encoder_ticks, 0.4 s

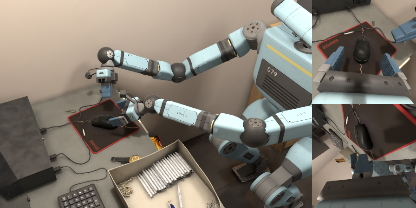R joints 55 21 -4 65 61 -98 -126, 792 -362 101, 31 65 -69, -58 -45 -68, 0. L joints 85 -12 -96 48 50 -29 -134, 789 -253 78, 68 -56 -48, -63 -77 0, 94. Torso joints 81. Camera 1113 669 1009, -36 -65 -67, -88 47 2
2676,2282,2003,2783,2740,934,613,0,3015,1910,957,2589,2614,1716,526,94,81

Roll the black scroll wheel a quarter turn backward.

2705,2268,1986,2714,2730,960,579,0,3008,1893,955,2558,2618,1724,519,94,81
